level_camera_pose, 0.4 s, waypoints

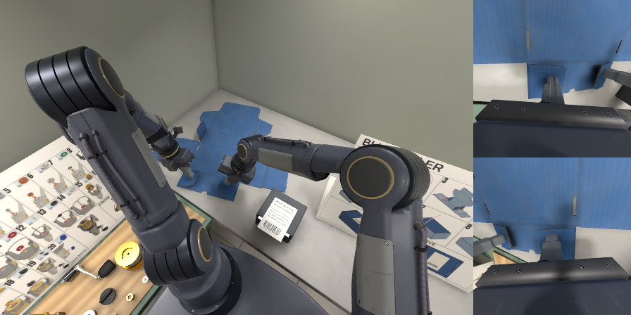R -31 637 387, -34 93 10, 90 36 -26, 0. L -172 637 416, 34 93 -10, 90 -36 -26, 0. Base. Head 33 52. Camera 666, 0 79 61, 100 0 0
R492659347466593510590536474000 L457659354534593490590464474000 B500500500 E500500

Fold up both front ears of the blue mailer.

R494657346459591511587542475000 L455657355541591488587458475000
